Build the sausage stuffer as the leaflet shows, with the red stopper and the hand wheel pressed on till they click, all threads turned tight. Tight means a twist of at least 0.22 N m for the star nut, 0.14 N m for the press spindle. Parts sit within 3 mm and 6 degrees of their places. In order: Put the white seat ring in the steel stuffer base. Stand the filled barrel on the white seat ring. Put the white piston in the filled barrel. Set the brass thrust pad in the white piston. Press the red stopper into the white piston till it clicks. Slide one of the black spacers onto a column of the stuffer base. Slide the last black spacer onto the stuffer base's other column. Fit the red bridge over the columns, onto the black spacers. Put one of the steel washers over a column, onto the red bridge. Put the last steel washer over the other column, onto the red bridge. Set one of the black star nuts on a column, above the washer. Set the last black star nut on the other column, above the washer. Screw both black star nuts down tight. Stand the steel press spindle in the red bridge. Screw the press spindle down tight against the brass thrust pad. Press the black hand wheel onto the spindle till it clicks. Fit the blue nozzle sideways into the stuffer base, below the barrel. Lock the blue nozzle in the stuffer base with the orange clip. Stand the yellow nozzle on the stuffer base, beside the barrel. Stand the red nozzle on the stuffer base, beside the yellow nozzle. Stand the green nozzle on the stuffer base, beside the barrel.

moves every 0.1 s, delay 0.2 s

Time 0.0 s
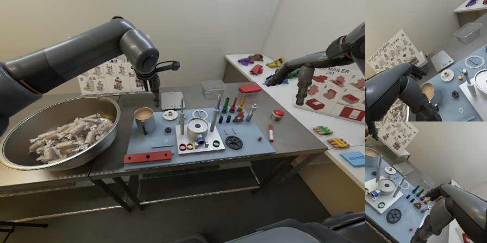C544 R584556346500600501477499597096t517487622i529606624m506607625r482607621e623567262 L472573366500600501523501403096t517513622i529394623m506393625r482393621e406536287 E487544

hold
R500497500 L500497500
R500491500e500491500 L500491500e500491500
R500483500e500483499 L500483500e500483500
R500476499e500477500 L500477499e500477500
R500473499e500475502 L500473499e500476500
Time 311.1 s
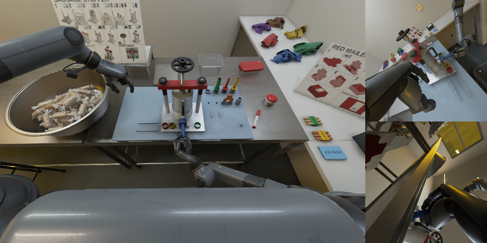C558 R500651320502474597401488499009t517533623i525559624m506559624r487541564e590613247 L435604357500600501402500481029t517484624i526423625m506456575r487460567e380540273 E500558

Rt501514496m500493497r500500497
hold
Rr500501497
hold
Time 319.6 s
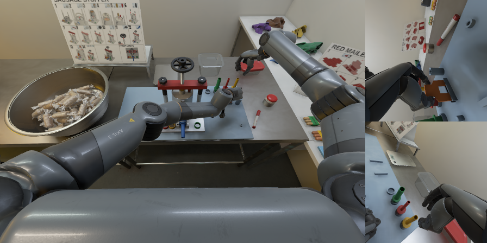C558 R582619407501600500448500585029t517524623i526569625m506570624r487540566e598564299 L568641382499570571402513485016t517476624i525432626m506456575r487460567e475579299 E500558

Lm500500497r500500497
Lt503481495i499519494m500500497r500500497
Lm500500497r500500497
R500501500 L500498500m500500497r500500497
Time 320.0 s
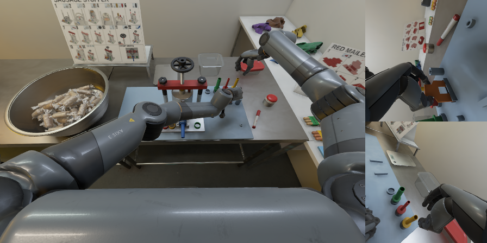C558 R582619407501600500448500585029t517524623i526569625m506570624r487540566e598564299 L568641382499570571402513485014t516475623i525433625m506456571r487460563e475579299 E500558

R500507499 L500490500
R499514499 L499482499m500500497r500500497e487483514
R499517499 L491477493e473478522
R500516500 L481475485m500500497r500499498e460476525
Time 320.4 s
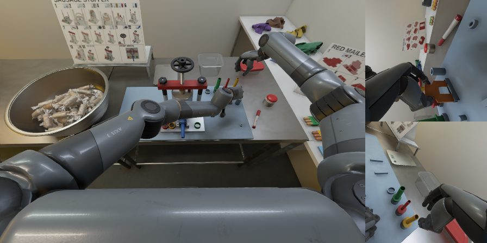C558 R582622407501600500448500585029t517524623i526569625m506570624r487540566e597565299 L568637382499570571402513485014t515475623i525433625m506456568r487460560e473576302 E500558

R499510499 L471475477e450478522
L464477470e446480517
L461479465t505481495m500499498r500499499e447482511
L461482464e450485505
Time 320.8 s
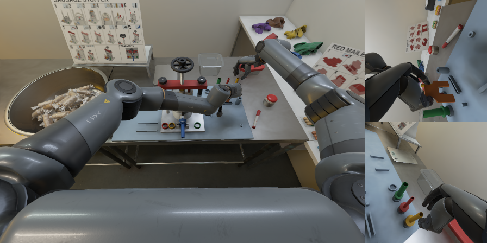C558 R582626406501600500448500585029t517524623i526569625m506570624r487540566e597567299 L557626373499570571402514485014t515475623i525433625m506456565r487459558e453567311 E500558

R501499500 L460485464e454487501
L460489463e456490497
L460491463e458491494
L459493463e459492491
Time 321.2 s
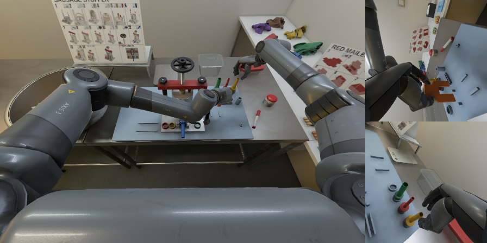C558 R582626406501600500448500585029t517524623i526569625m506570624r487540566e596567299 L540620357499570572402514485014t516475623i525433625m506455563r487458557e432561312 E500558

L458494463
L458496465500499500500
L455499467
L454502472e458495476
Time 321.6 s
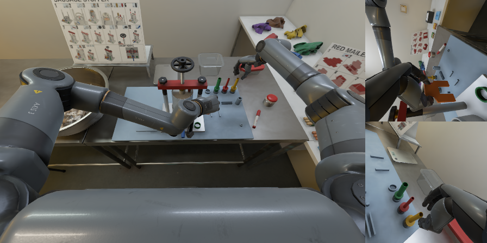C558 R582626406501600500448500585029t517524623i526569625m506570624r487540566e597566299 L523617342499570572402514485014t516475623i525433625m506455563r487458557e414559306 E500558

L456508484e462494475
L460514497e468497475
L472519507
L485518511
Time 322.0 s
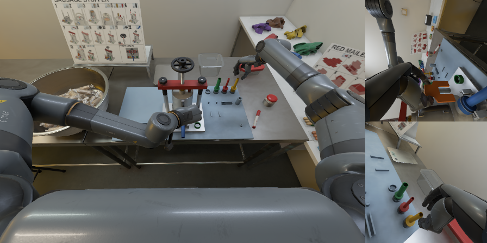C558 R582626407501600500448500585029t517524623i526569625m506570624r487540566e597567299 L504620334499570572402514485014t516475623i525433625m506455563r487458557e398557296 E500558

L494511508t505481495r500499500
L499504503
hold
hold
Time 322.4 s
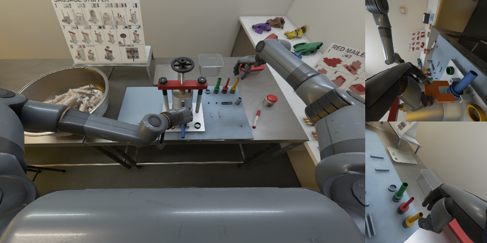C558 R582626406501600500448500585029t517524623i526569625m506570624r487540566e596567299 L500625337499570572402514485015t516475624i525433625m506455563r486457557e395559293 E500558

hold
hold
L500501500
R500500500 L500501501499499499500
L499503501
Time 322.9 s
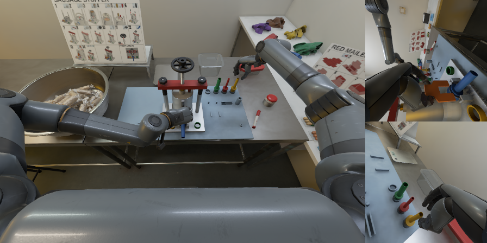C558 R582626406501600500448500585029t517524623i526569625m506570624r487540566e597567299 L500625337498570572402514485015t517475624i525433625m506455563r486457557e395559293 E500558

L499504500
L500505499
L500505500
L500505500500499500500
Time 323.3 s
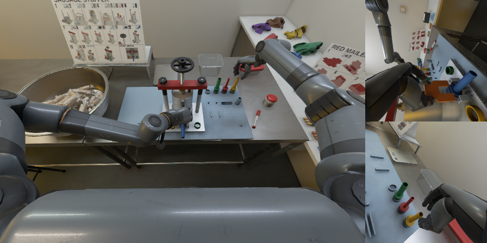C558 R582626406501600500448500585029t517524623i526569625m506570624r487540566e596567299 L500626338498570571402514484015t517475624i525433625m506455563r486457557e395560293 E500558

L500505500
L500505500
L500505500
L499506499
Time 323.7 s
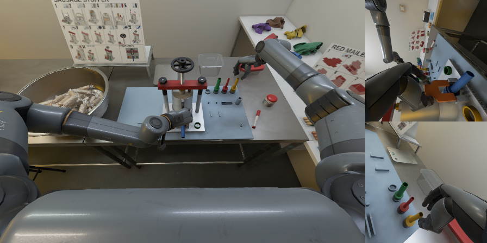C558 R582626406501600500448500585029t517524623i526569625m506570624r487540566e596567299 L500628338498570571403514483015t517475624i525433625m506455563r486457557e396562293 E500558

L499508499
L499499500
hold
L500496501
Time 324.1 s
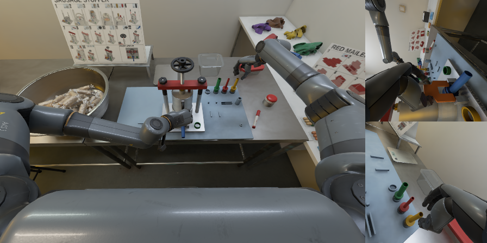C558 R582626407501600500448500585029t517524623i526569625m506570624r487540566e596567299 L500630338498570571403515483014t516474623i525433625m506455563r486457557e396563293 E500558

hold
hold
hold
L500500500500501500500
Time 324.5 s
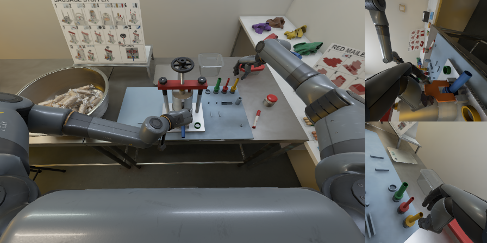C558 R582626406501600500448500585029t517524623i526569625m506570624r487540566e596567299 L500629338498570571403514483014t517475623i525433625m506455563r486457557e396563292 E500558

L499500499500502499500
L499501499501502499500
L499504499
L500505500
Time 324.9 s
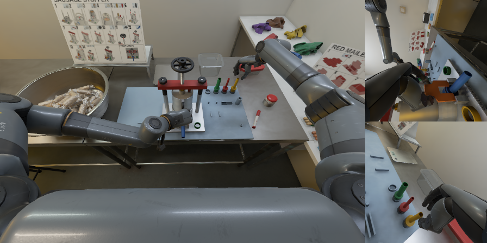C558 R582626406501600500448500585029t517524623i526569625m506570624r487540566e596567299 L500629337500570571402515485014t517475623i525433625m506455563r486457557e395563292 E500558

L500505501
L500505500
L500506500
L500506500
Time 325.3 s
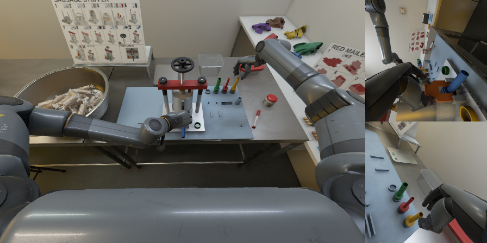C558 R582626406501600500448500585029t517524623i526569625m506570624r487540566e596567299 L500631338500570572402515485014t517475623i525433625m506455563r486457557e395564291 E500558

L500505500
L500505499
L500506499
L500506500
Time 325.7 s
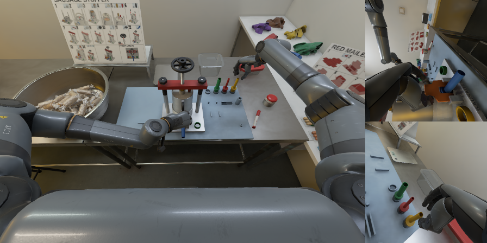C558 R582626406501600500448500585029t517524623i526569625m506570624r487540566e597567299 L500634338500570572402515485014t517475623i525433625m506455563r486457557e396566291 E500558

L500505500
L500504500
L500504500
hold
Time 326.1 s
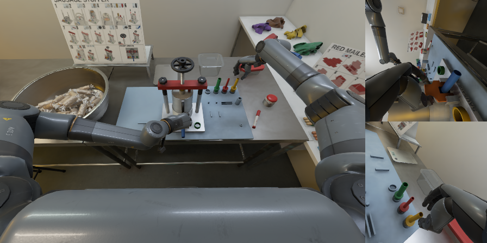C558 R582626406501600500448500585029t517524623i526569625m506570624r487540566e596567299 L500636338500570572402515485014t517475623i525433625m506455563r486457557e396568291 E500558

hold
hold
R500508499 L500499499t503491498i499510497
R499516499 Lt500501500i500501500
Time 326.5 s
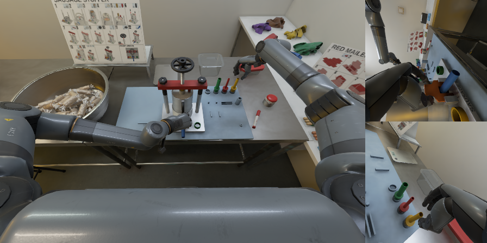C558 R582626406501600500448500585029t517524623i526569625m506570624r487540566e596567299 L500637338500570572402515485014t517475623i525433625m506455563r486457557e396568291 E500558

R499523499 L500499500i500499500
R499525500t500502500i500498500m500498500 L500498500t500501500i500498500
R500524500t500504500i500496500m500496500 L500494500t500501500i500498500
R500518500i500496500m500496500 L500489500t500502500i500498500e499490503
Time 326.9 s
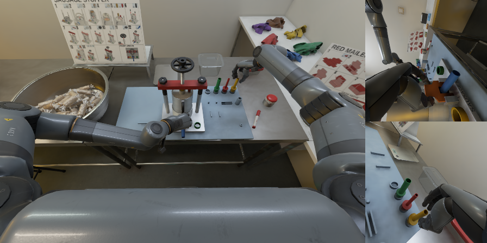C558 R582634406501600500448500585029t517524623i526569625m506569624r487540566e595569299 L500636338500570572402515485017t517477624i525431625m506455563r486457557e396568291 E500558

R500510499t500504500i500495500m500496500 L500487500t500506500i501494500m500501504r500501504
Rt500503500i500495500m500496500 L500488500t500505500i500495500m500502507r500501505
Rt500503500i500495500m500496500 L500493499t500503500m500501508r500501505
Rt500503500i500495500m500495500 L500497500m500500506r500501505
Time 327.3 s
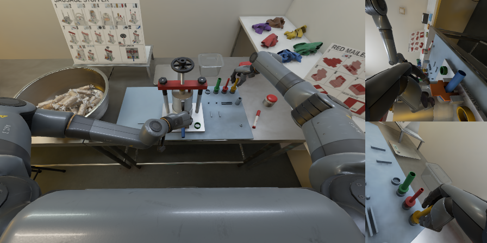C558 R582640406501600500448500585019t517529623i525564625m506565624r487540566e591572300 L500632338500570571402515485023t517480624i526427625m506456565r487458559e396565291 E500558

Rt500504500i500495500m500495500 Lm500499505r500501504
Ri500495500m500495500 L500500500m500500503r500501504
Rt500504500i500495500m500495500 Lm500500502r500501502
Rt500502499i500499499m500499499
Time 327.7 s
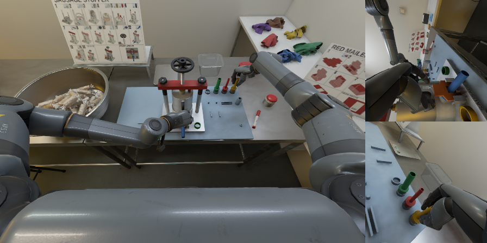C558 R582640406501600500448500585009t517532623i524558625m506558625r487540566e591572300 L500631338500570572402515485025t517482624i526425625m506456574r487459565e395564291 E500558

Rt501508497i500497498m500498498r500500499
Rt502514495i500495497m500495497r500500497
Rt502515495i499493497m500494497
R500500500t501513496m500493497r500500497
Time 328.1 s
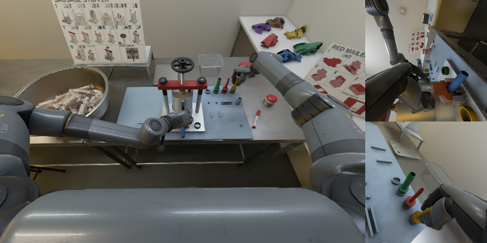C558 R582640406501600500448500585007t517534623i524557624m506558624r487540565e591572300 L500631338500570572402515485025t517482624i526425625m506456575r487460566e395564291 E500558

R500498500r500500497 L499498499
R500490500r500500497 L493492495
R500481499r500500497 L485486491
R500471496 L471481490
